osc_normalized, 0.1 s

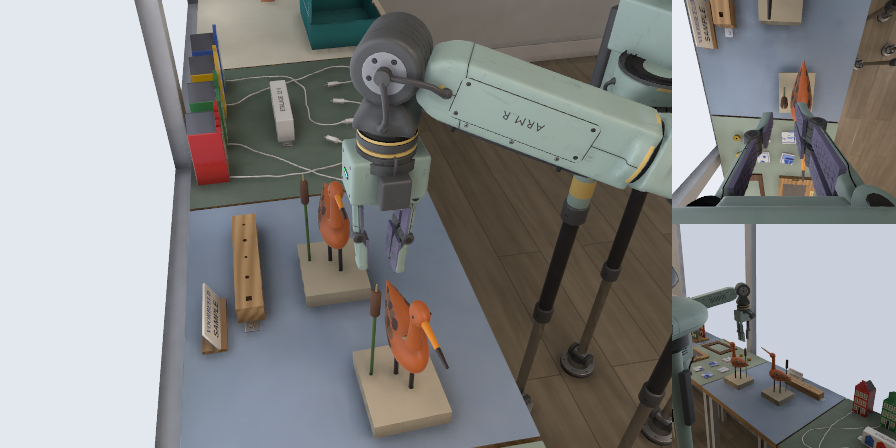R 720 -31 1028, 3 -1 -100, -91 40 -4, 28. Camera 1057 380 1522, -43 -63 -65, -81 58 -3

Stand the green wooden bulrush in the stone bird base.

[-0.003, 0.002, 0.067, 0.000, 0.000, 0.000, 0.01]
